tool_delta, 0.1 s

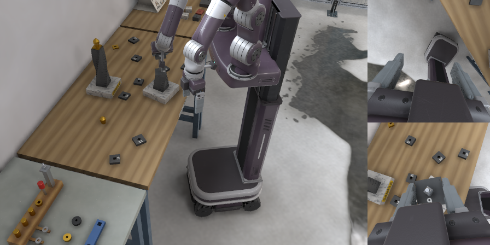R -97 973 1452, -15 73 66, 98 0 22, 51. L 49 902 1020, -1 100 0, -43 0 90, 94. Base. Camera 1224, 1 71 71, 100 -2 0

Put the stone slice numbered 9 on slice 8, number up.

R463500539500500500491 L500500500 B500500500
